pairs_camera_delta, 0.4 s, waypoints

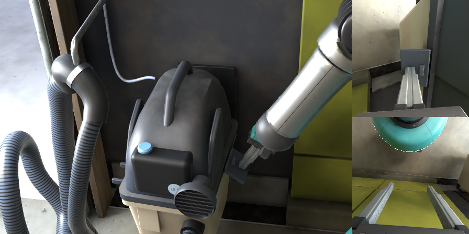R 559 -11 1396, 8 79 61, -97 -7 22, 80. L 188 130 1616, -38 60 70, -90 -42 -13, 0. Camera 1468, -8 -79 -61

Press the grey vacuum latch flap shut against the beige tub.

R: position x=+0 y=+0 z=+0 | L: position x=-13 y=+21 z=+20 rotation rx=+3.7 ry=-5.9 rz=+6.5 grip=+1
